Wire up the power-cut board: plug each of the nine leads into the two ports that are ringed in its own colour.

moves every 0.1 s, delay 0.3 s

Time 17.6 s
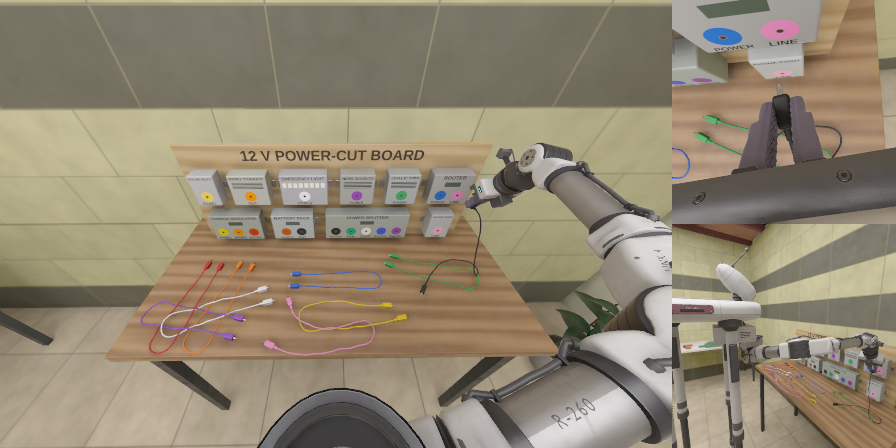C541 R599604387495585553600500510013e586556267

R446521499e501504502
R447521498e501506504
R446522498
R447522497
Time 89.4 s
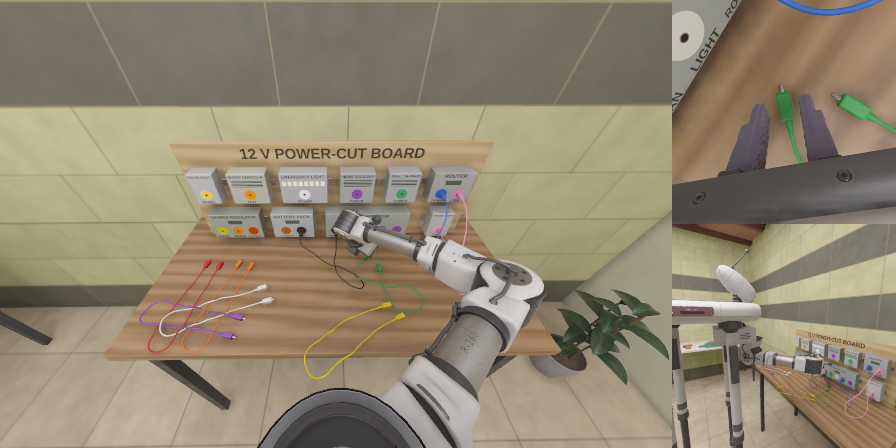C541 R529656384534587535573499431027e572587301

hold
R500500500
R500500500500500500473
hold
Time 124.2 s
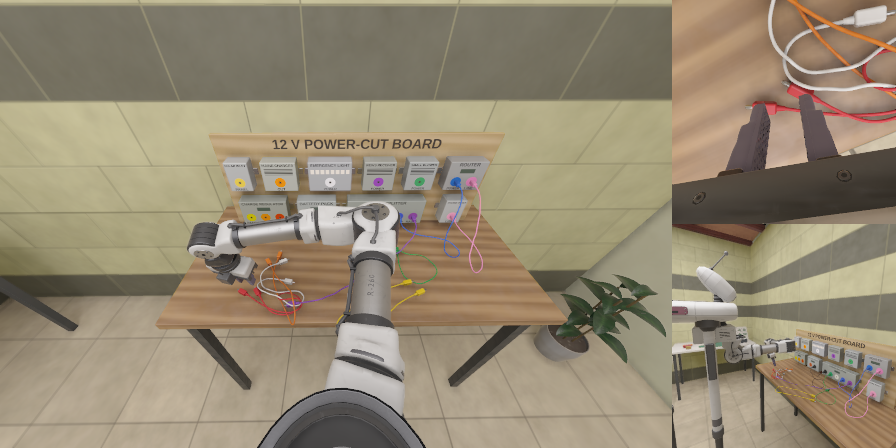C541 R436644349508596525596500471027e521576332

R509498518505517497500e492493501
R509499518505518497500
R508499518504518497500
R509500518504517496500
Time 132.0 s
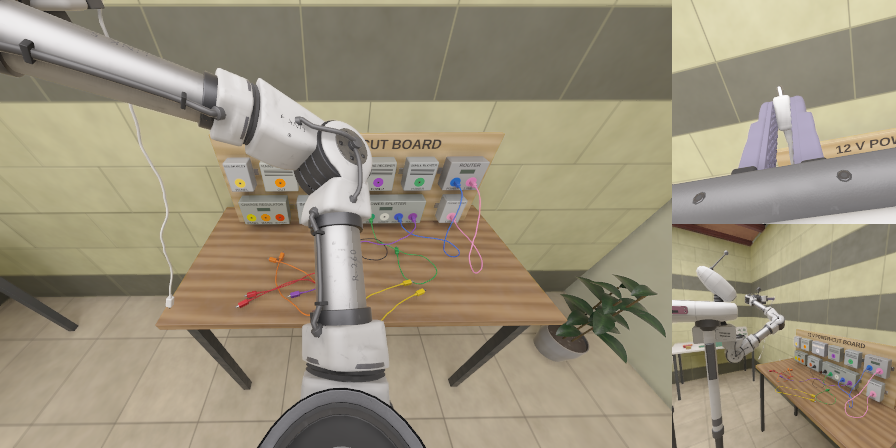C541 R431489352498492600600500502013e505538323

Re510505501
R500500500
hold
hold
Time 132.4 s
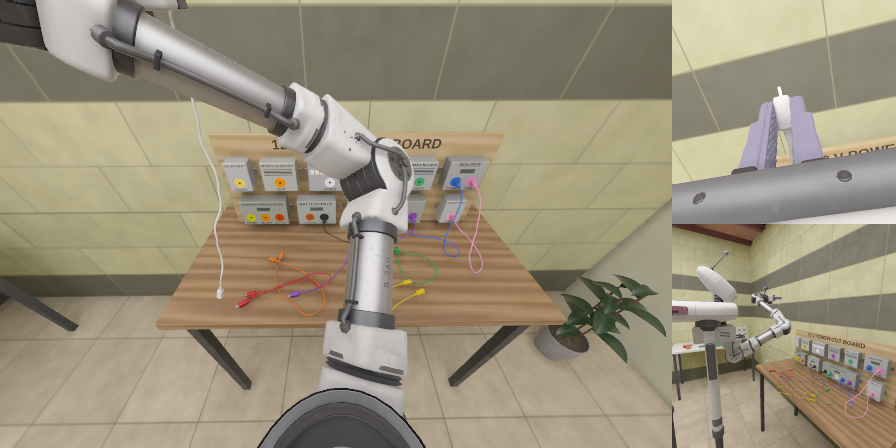C541 R445489357498491600600500502013e517543324

R520505510
R539511518
R551516523e545531500
R551518522499500501500e544532497
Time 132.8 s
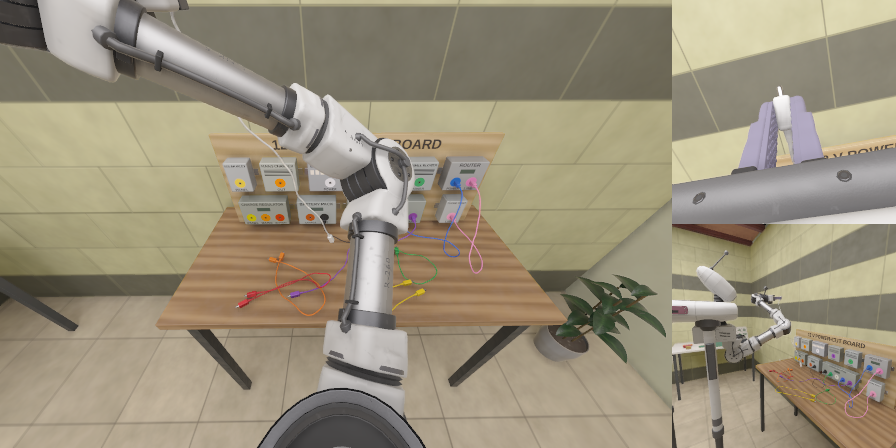C541 R447490358499491600600500501013e520545324

R548521521e542533494
R546524520498500500500
R545528520496500500500
R544532520494500500500
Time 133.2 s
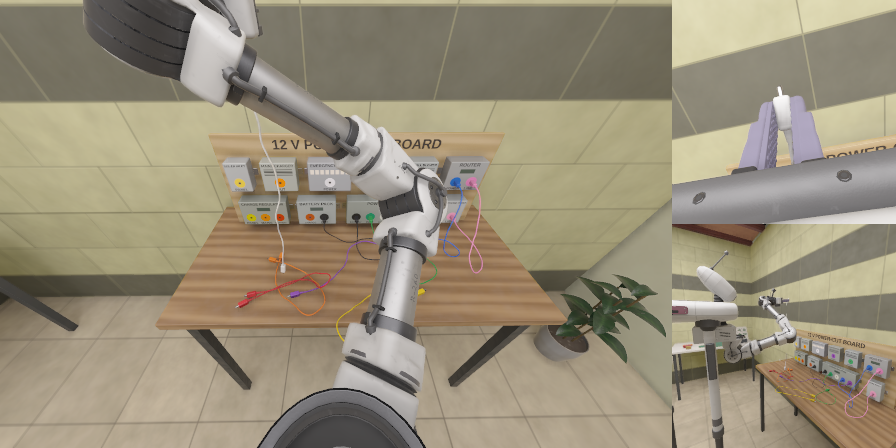C541 R467497367498492600600500502013e538558323

R541536519493501500500
R539539519490501500500e527534487
R536542518488500500500e523529486
R534545516485500500500e519527487
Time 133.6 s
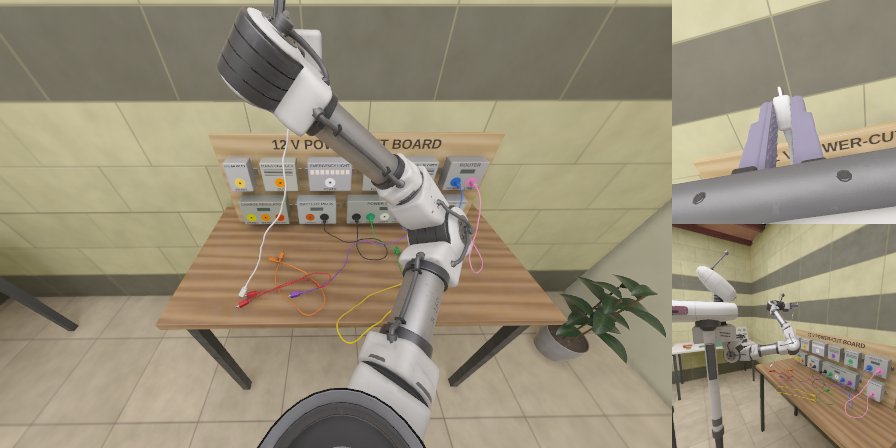C541 R485510376498500600600500502013e550574320

R531548515483500500500e514526489
R529549514481500499500e513521489
R526549512480500499500e509515491
R524548511480500500500e508514492
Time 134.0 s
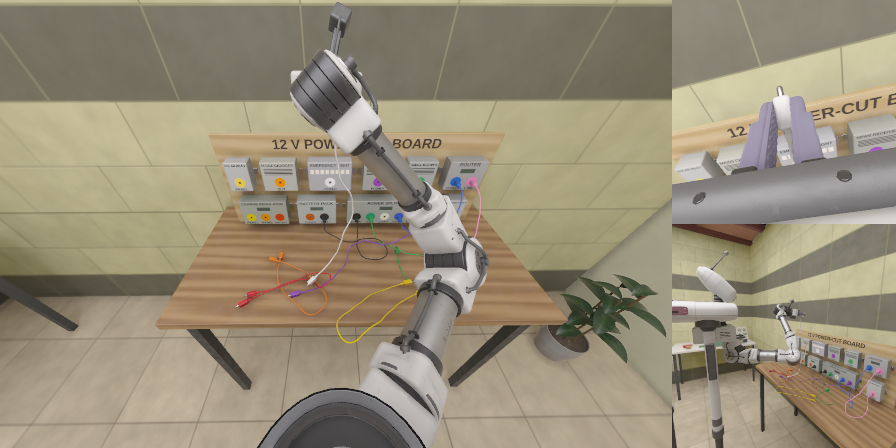C541 R500528383499519598600501501013e558586314

R522547511480500500500
R521548510480500500500
R520548510480500500500e509505491
R520549510480500500500e512499489
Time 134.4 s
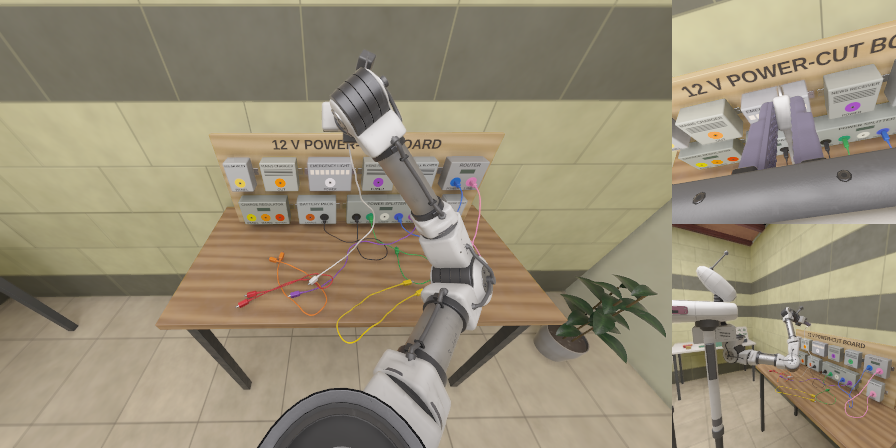C541 R510548388499546589600500501013e562592311

R522551509480500499500e514497487
R521553509482499500500e513500487
R521552509484500500500e509508489
R521552509487500500500e503516493
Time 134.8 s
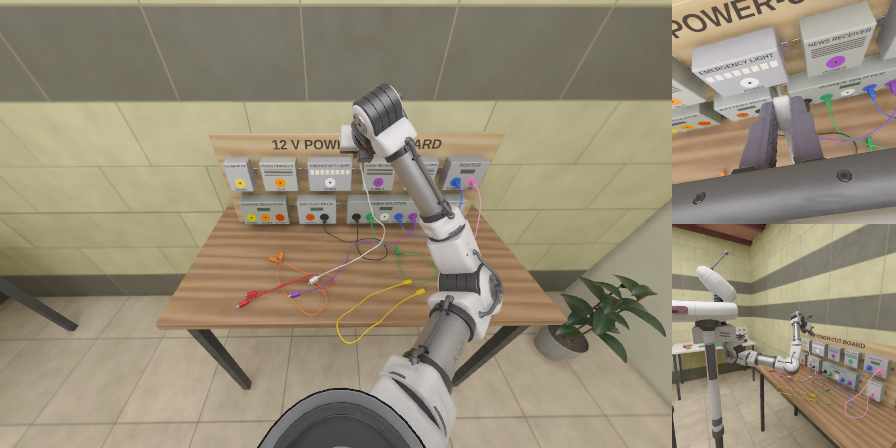C541 R519570392499570572600500501013e566594307

R521553509490500500500e502521492
R521553509493500500500e503523490
R521552509
R522551509499500499500
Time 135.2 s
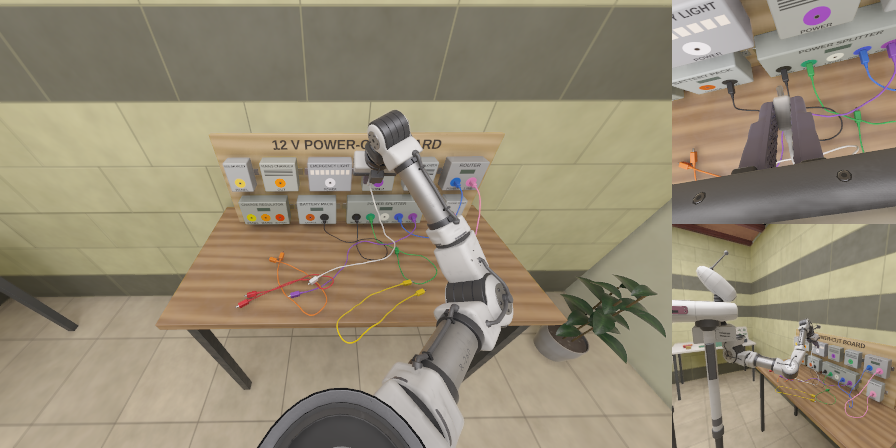C541 R528592396499582557600501502013e568599303

R521551510
R521551511
R520551512
R520551513
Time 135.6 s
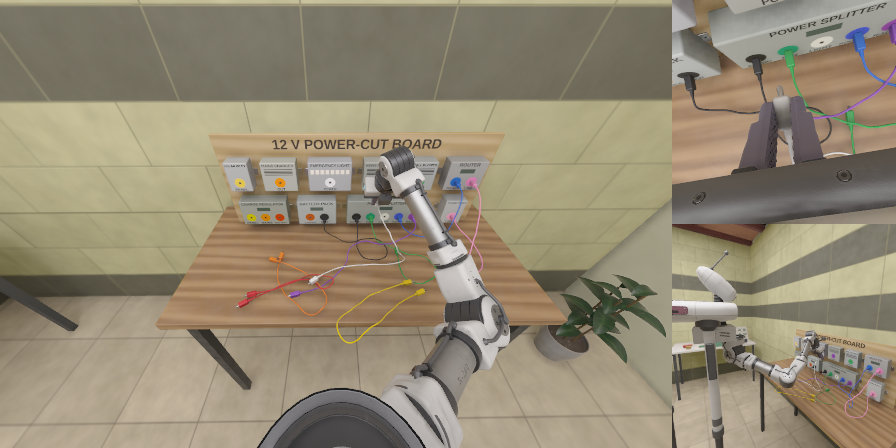C541 R536613400499584554600500502013e569611297

R520550516
R519547518
R515536521
R510524522
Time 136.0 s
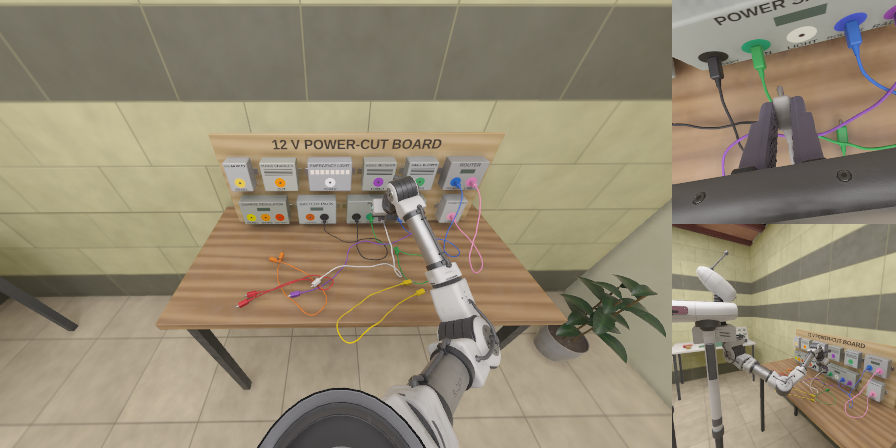C541 R545634405499584554600500502013e566621293

R505512519
R501504514
R500499507
hold
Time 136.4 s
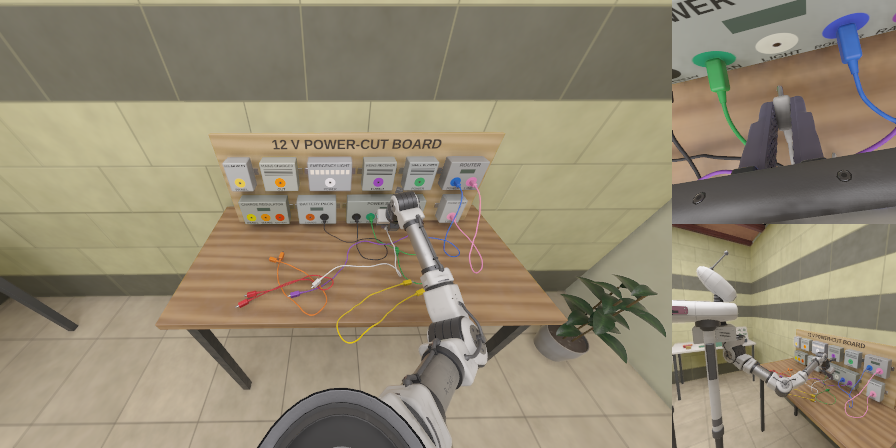C541 R549646414499584554600500502013e563623297

R500499500
hold
Re503496500
R500499500e510486499
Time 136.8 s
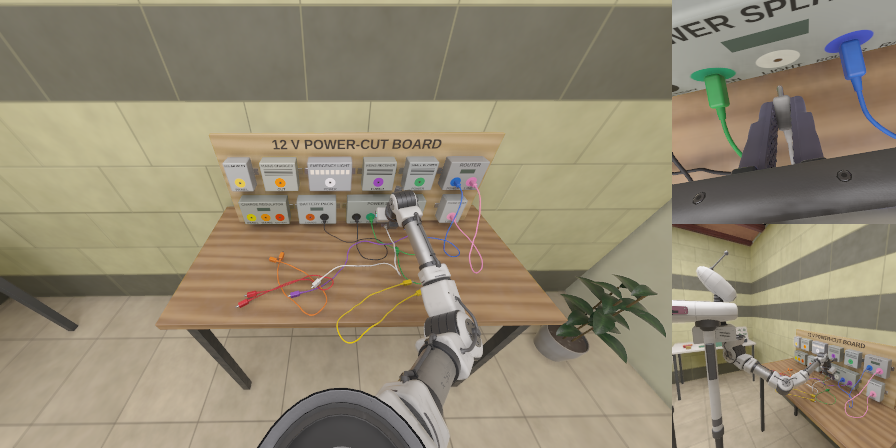C541 R549646416499584554600500502013e562622298

Re516476498
R500499501e518471497
R500499501e518467498
Re516465499
Re514463498
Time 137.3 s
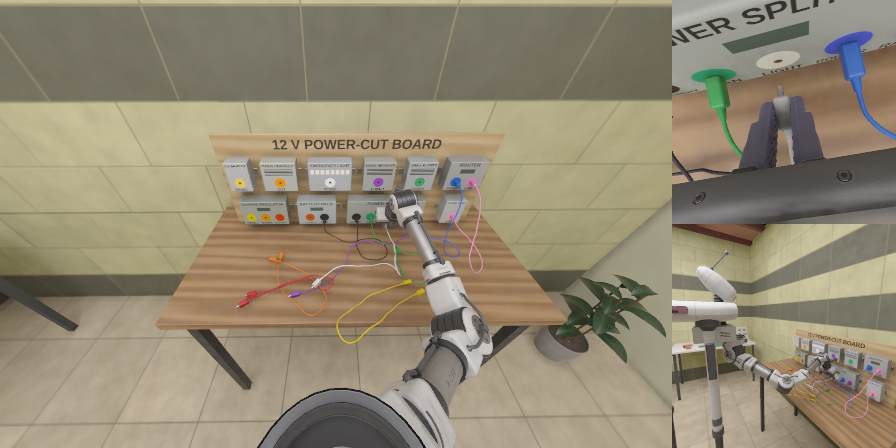C541 R549646416499584554600500502013e568614297

R499499500e510463501
Re508463500
R500499500e505463502
Re502473502
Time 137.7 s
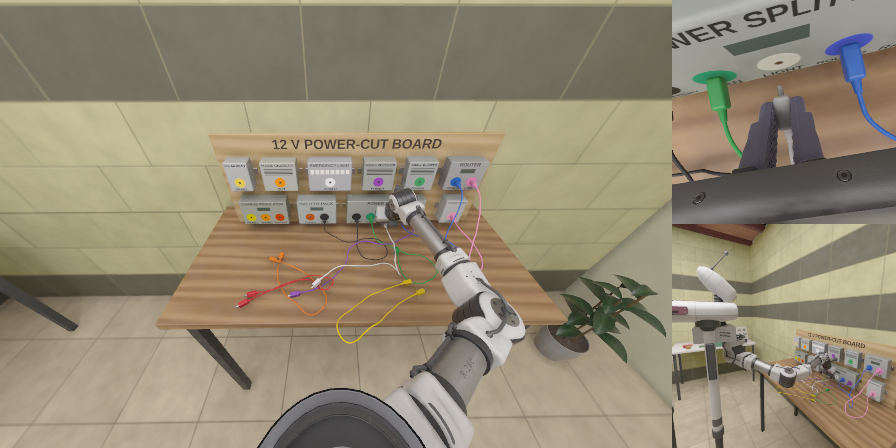C541 R549646416499584554600500502013e573599297

hold
hold
hold
hold
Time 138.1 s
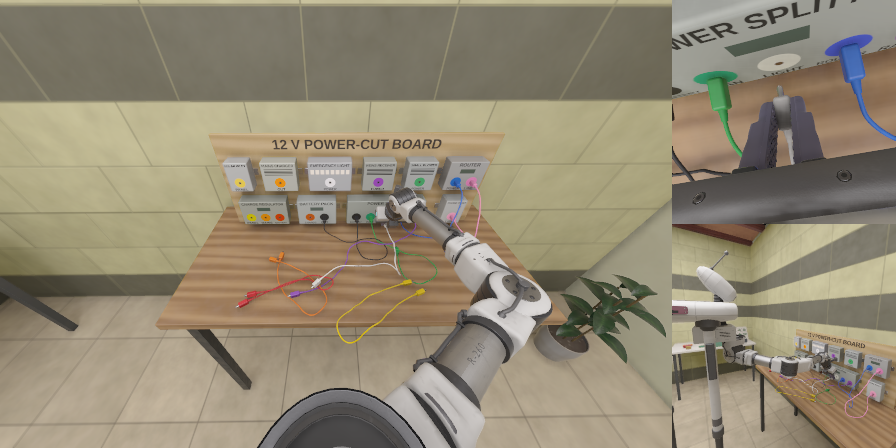C541 R549647416499584554600500502013e575589298

R501499503
R502498506
R503498508
R503499507
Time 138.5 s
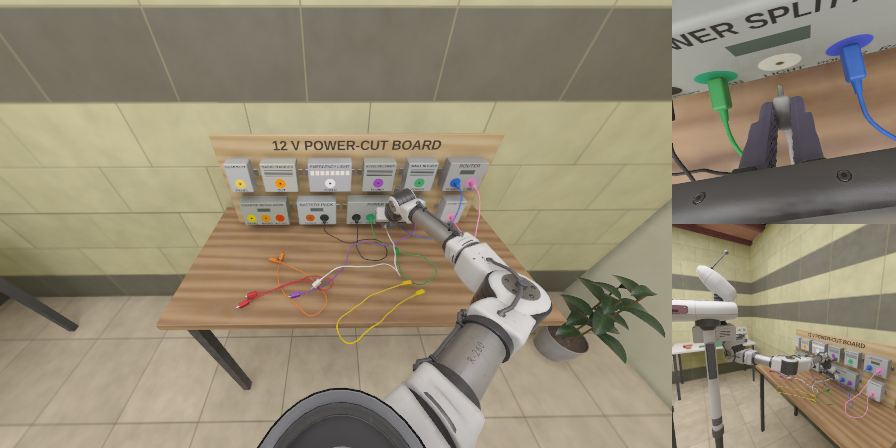C541 R549647416499584554600500502013e574589298

R501499508
R500500508
R500500508500500499500
R500500508
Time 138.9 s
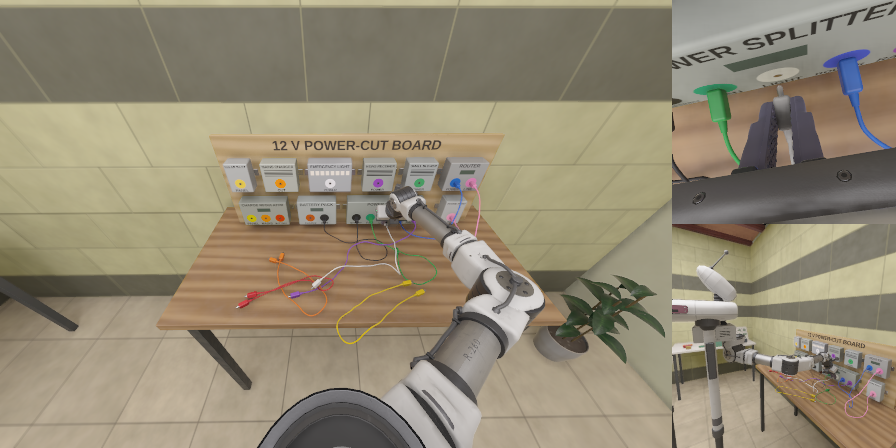C541 R550646419499584554600500502013e572589300

R500499509
R500499510
R500499510
R500499509
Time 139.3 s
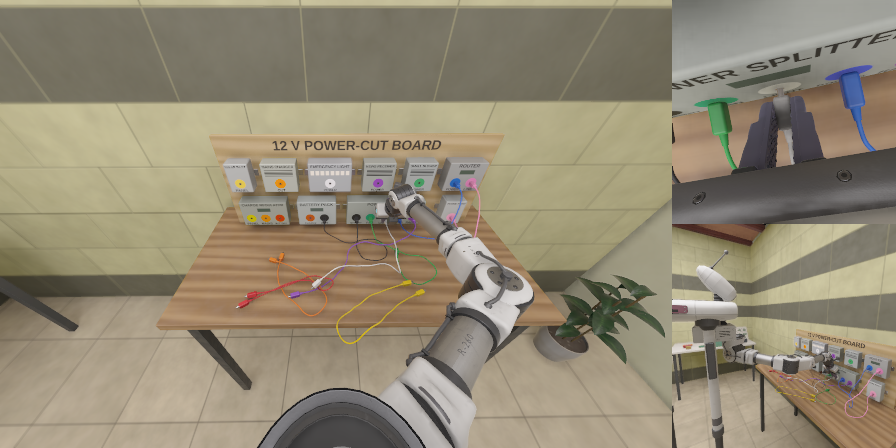C541 R550646422499585553600500502013e570590303

hold
hold
R500499504
R500498502503500500514
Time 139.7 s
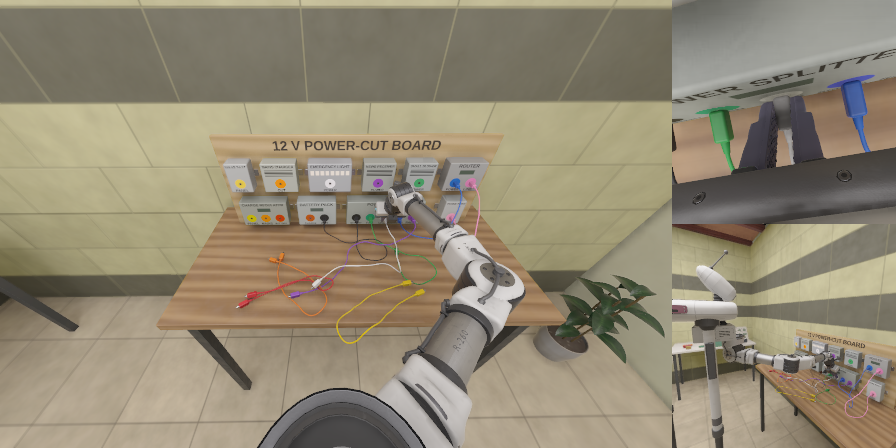C541 R550646424499585552600500502013e569590305

R500498501
hold
hold
R500500499
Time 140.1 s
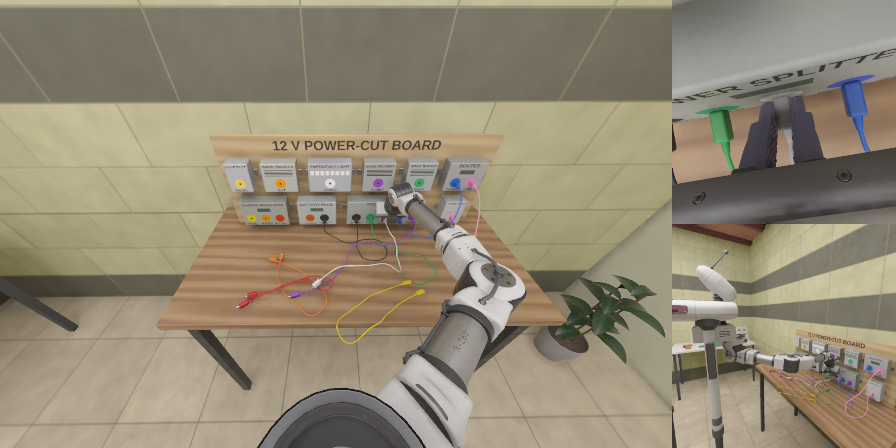C541 R550646423499585553600500502013e569590303

R500495493e506493495
R500488486
R498480476500496500500
R494476469500491500500
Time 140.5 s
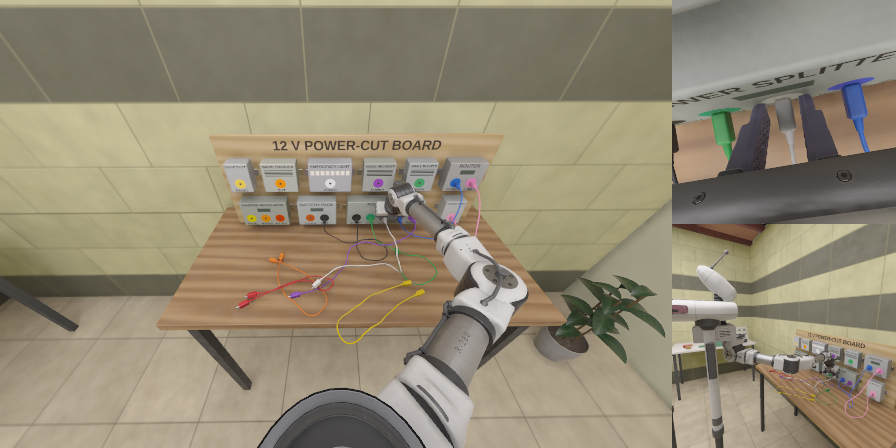C541 R550646423499584554600500502027e570589302

R491481470499486500500
R489488475499483500500e513495481
R487494480499481500500
R487496482500480500500
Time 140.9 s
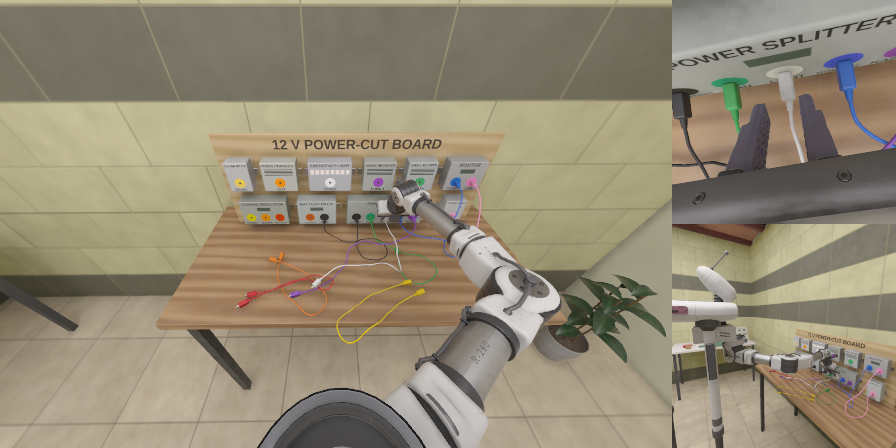C541 R549637413495584554599499510027e578585293

R486497484500480500500
R486499484500480500500
R485500485499480500500
R485500485499481500500e501505497
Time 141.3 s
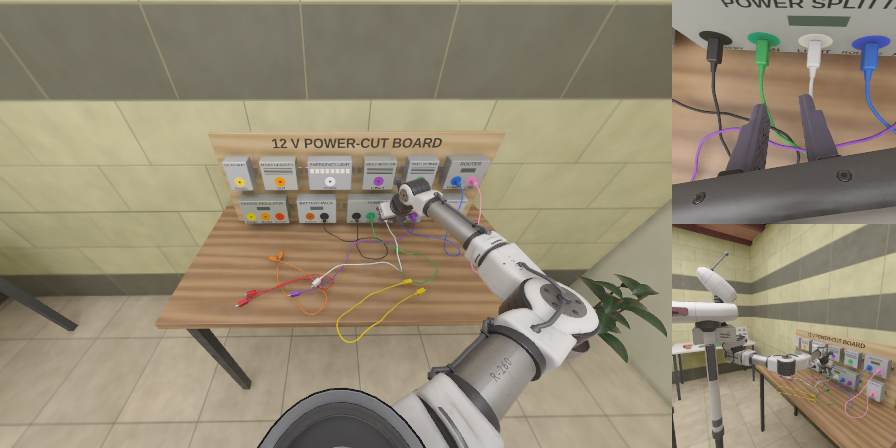C541 R544633404481584550593499537027e581585288

R484501485499481500500e500503499
R484501486500480499500
R484502486500480499500
R484502487500481500500
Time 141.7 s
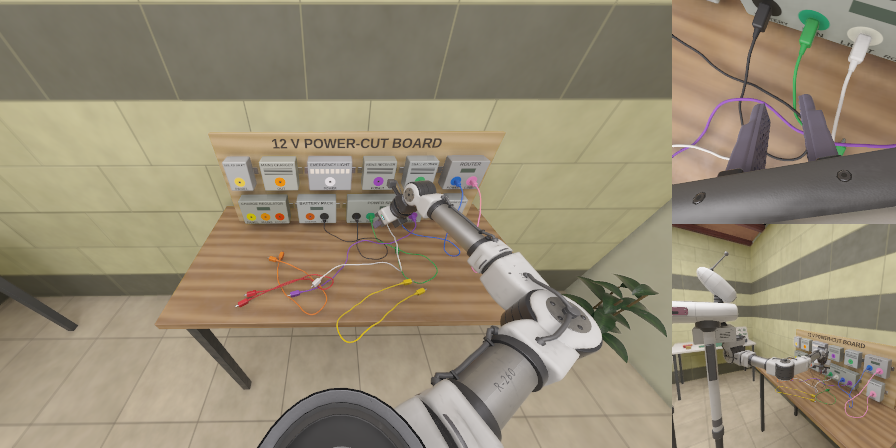C541 R537634398468585542579500561027e582588286

R484502487499481500500
R484503487499481499500e496504506
R483503486500480499500e496502507
R483503486500480500500e496501507
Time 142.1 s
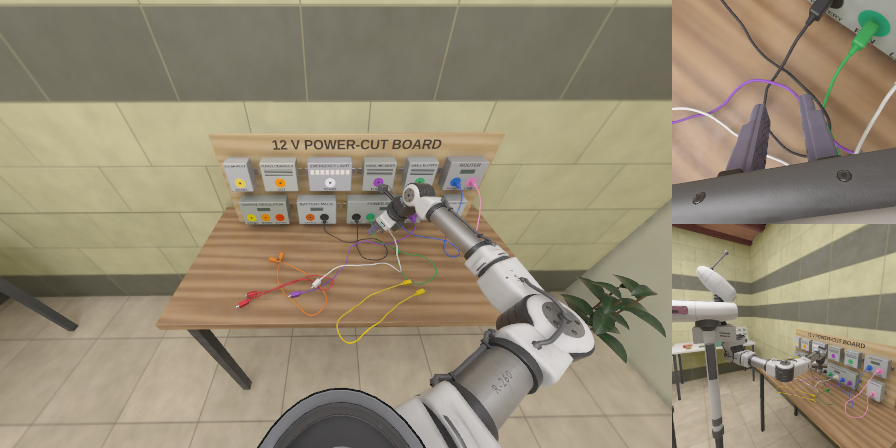C541 R531635392458585531559499581027e581592287

R483503487500481500500
R483503488500481500500
R483503488500481499500
R483503487499481499500
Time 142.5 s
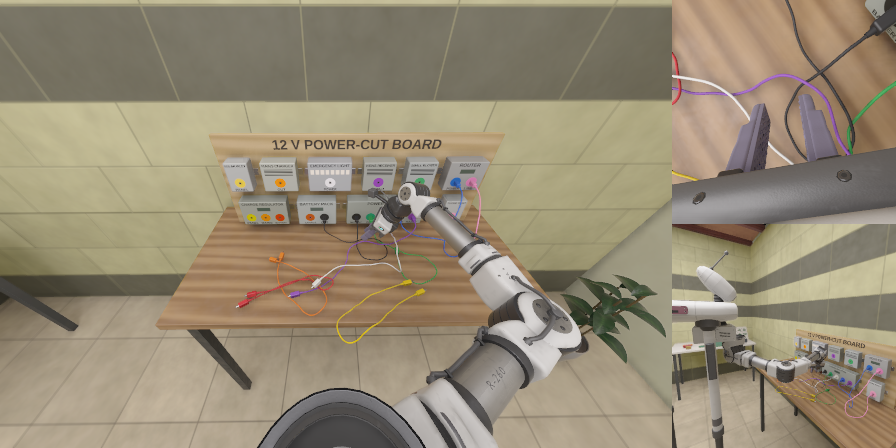C541 R524636386451585518534499594027e579592290

R483504487500481499500
R483504487500480500500e492500512
R483504487500480500500
R483504488500481499500
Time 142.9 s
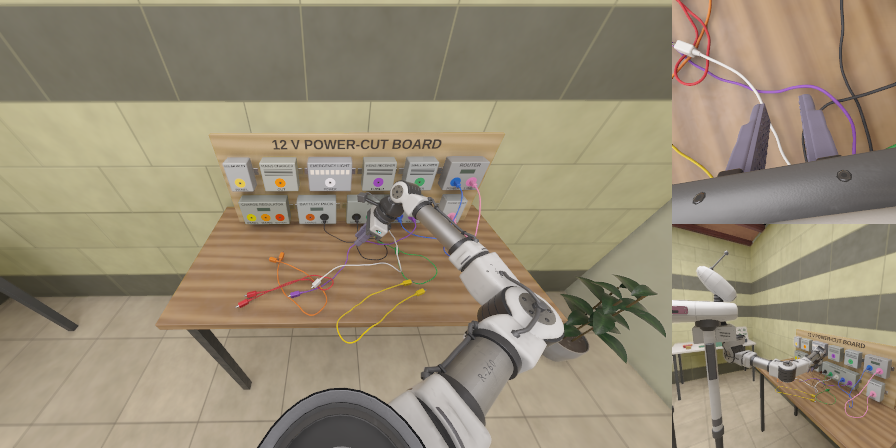C541 R517637381449586504506499600027e576594294

R482504488500481499500
R482504488500481500500
R483504488500480500500e490499512
R483505488500481499500
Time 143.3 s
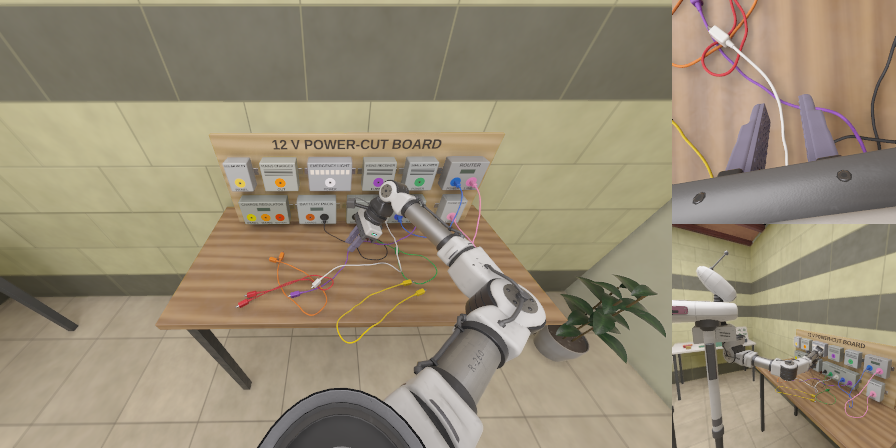C541 R510639376451586490478499598027e573594299

R483505488500481499500
R483505487500481500500
R482505487500480500500
R479505486500481499500e487498513
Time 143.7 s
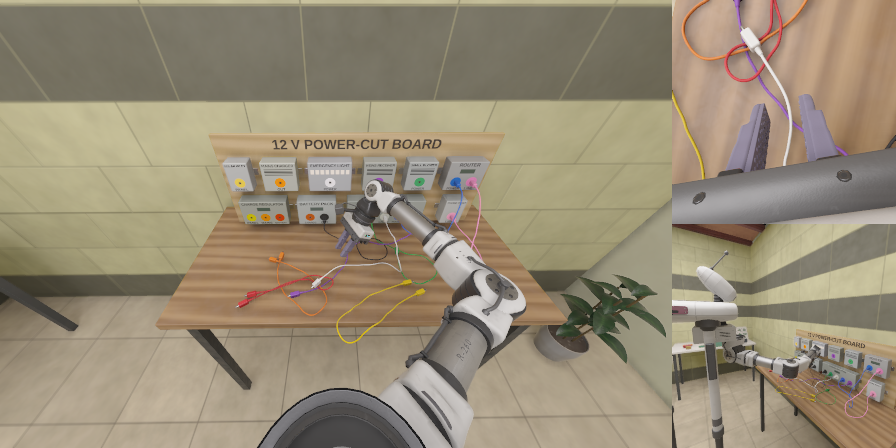C541 R503640370456587477452499588027e568595304

R478506485500484499500e489498511
R479506485500488500500
R483505487500493500500
R488503492
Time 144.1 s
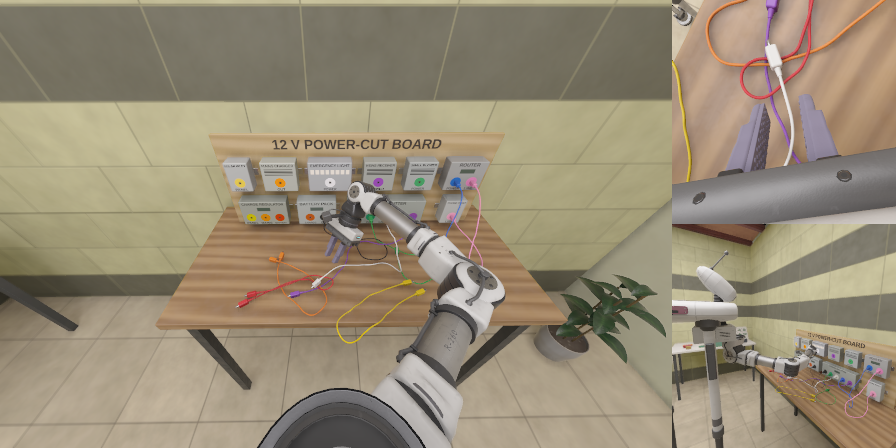C541 R495642365465587465430500571027e563595309

R494501496
hold
hold
hold
